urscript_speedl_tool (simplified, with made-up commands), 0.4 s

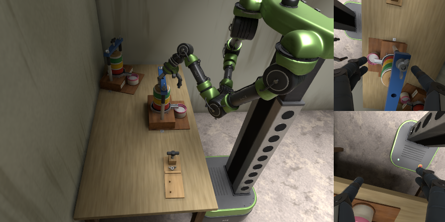R 381 1060 1167, 0 100 0, 46 0 -89, 115, tips 0 -67 145, 12 65 147, -12 65 147. L 61 784 1073, 0 100 0, -99 0 -14, 95, tips 0 57 145, 12 -55 146, -12 -55 147. Base. Camera 1135, 4 68 73, 100 -6 0

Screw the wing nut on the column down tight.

right: speedl(in_tool([0.000, 0.000, 0.000, 0.00, 0.00, 0.00]), a=5)
right: rq_move(22)
right: set_thumb([0.000, 0.000, 0.000])
right: set_index([0.000, 0.000, 0.000])
right: set_middle([0.000, 0.000, 0.000])
left: speedl(in_tool([-0.048, -0.042, 0.000, 0.00, 0.00, 0.00]), a=5)
left: rq_move(61)
left: set_thumb([0.000, 0.000, 0.000])
left: set_index([0.000, 0.000, 0.000])
left: set_middle([0.000, 0.000, 0.000])
set_base([0.000, 0.000, 0.000])
